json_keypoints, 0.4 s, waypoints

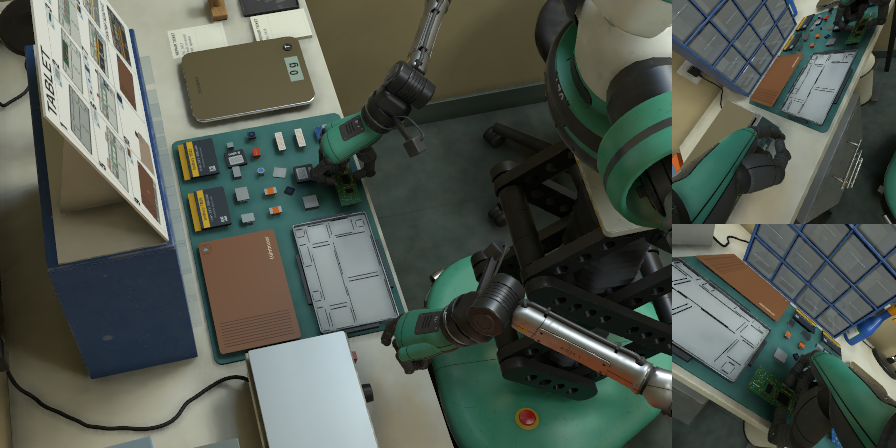R 414 -117 11, 1 0 -100, 100 9 1, 17, tips 17 24 106, 17 68 108, 6 44 72, -10 40 63, -21 39 57. L 355 255 67, -13 6 -99, -90 42 14, 0, tips 32 -78 94, 29 -110 121, 5 -41 64, -10 -38 59, -22 -37 55. Base. Camera 604 914 1370, -10 -57 -82, -99 15 1
{"right": {"points": [413.3, -117.1, 130.5, 395.8, -118.6, 10.4, 432.6, -115.2, 10.7], "thumb": [16.8, 24.0, 106.3], "index": [17.1, 68.3, 107.7], "middle": [6.1, 43.7, 71.6], "ring": [-9.8, 40.1, 63.1], "little": [-21.0, 38.9, 57.2]}, "left": {"points": [370.1, 248.4, 185.5, 345.6, 259.2, 68.1, 363.6, 250.9, 65.3], "thumb": [32.4, -78.3, 94.4], "index": [28.7, -109.5, 121.3], "middle": [5.4, -40.5, 64.1], "ring": [-9.7, -37.7, 58.9], "little": [-22.0, -37.5, 54.7]}, "base": [0.0, 0.0, 0.000]}

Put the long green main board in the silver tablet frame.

{"right": {"points": [414.2, -117.0, 143.7, 397.1, -118.4, 23.7, 431.0, -115.3, 23.6], "thumb": [17.3, 25.5, 106.1], "index": [17.1, 64.5, 107.3], "middle": [6.1, 43.7, 69.3], "ring": [-9.8, 41.1, 61.8], "little": [-21.1, 39.9, 56.0]}, "left": {"points": [369.6, 248.3, 185.5, 345.6, 259.3, 68.0, 363.5, 250.9, 65.3], "thumb": [33.0, -77.5, 94.1], "index": [28.8, -109.6, 121.2], "middle": [5.4, -40.7, 63.8], "ring": [-10.5, -37.3, 59.7], "little": [-21.2, -37.1, 54.8]}, "base": [0.0, 0.4, 0.000]}
